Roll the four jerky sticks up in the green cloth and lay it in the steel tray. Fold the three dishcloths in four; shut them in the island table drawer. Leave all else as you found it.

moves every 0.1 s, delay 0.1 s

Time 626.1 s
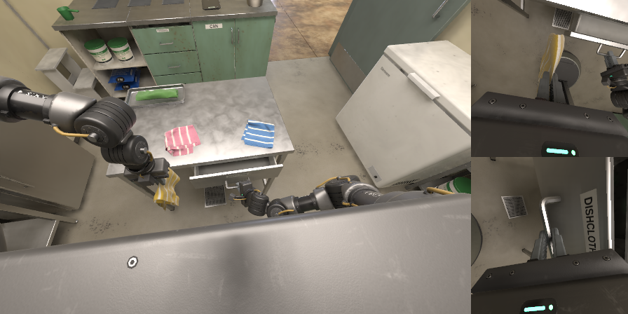C561 R503703319465571561489433573012e588628285 L434637300500600500599500512004e380542305 E493560

R503500476
R503500475
R503500475
R503500475
R503500476
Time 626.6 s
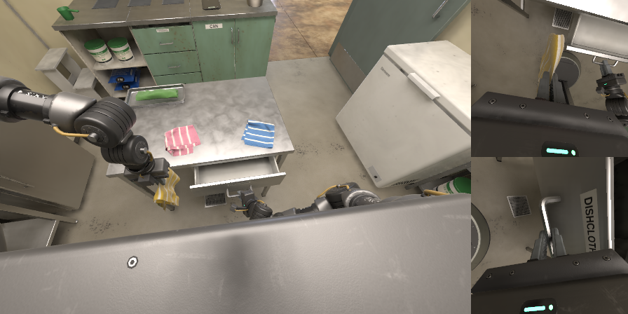C561 R504703308465571561489433573012e588631279 L434637300500600500599500512004e380542305 E493560

R503500477
R503500478
R503500478
R503500478
R503500480
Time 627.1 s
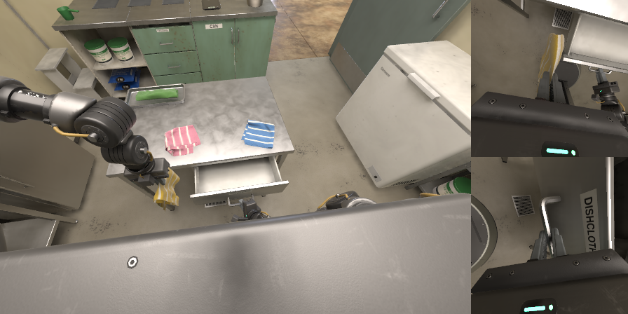C561 R506703297465572561489433573012e588634272 L434637300500600500599500512004e380542305 E493560

R502500482
R502500483
R502500483
R502500485
R502500486
